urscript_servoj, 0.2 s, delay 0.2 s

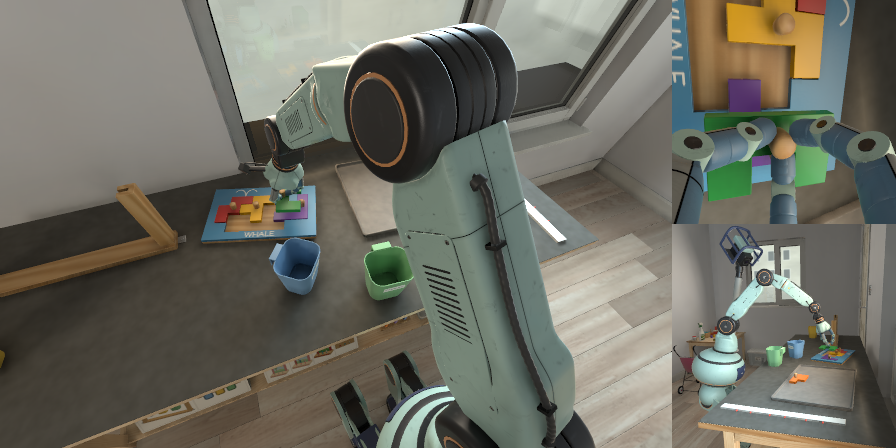R joints -6 24 93 2 29 52, 595 78 104, 37 8 -92, 63 -75 19, 13, tips 0 -15 146, 11 7 146, -14 7 146. Torso joints 152. Base. Camera 50 177 636, 56 -27 -79, -44 -90 0
servoj([-0.1122, 0.4202, 1.6238, 0.0415, 0.5127, 0.9097])
rq_move(232)
set_thumb([0.000, -0.015, 0.146])
set_index([0.011, 0.007, 0.146])
set_middle([-0.014, 0.007, 0.146])
set_torso([0.152])
set_base([0.000, 0.000, 0.0000])

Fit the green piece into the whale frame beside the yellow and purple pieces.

servoj([-0.2166, 0.5149, 1.5667, -0.0819, 0.4885, 1.1192])
rq_move(255)
set_thumb([0.000, -0.006, 0.142])
set_index([0.006, 0.003, 0.143])
set_middle([-0.004, -0.001, 0.140])
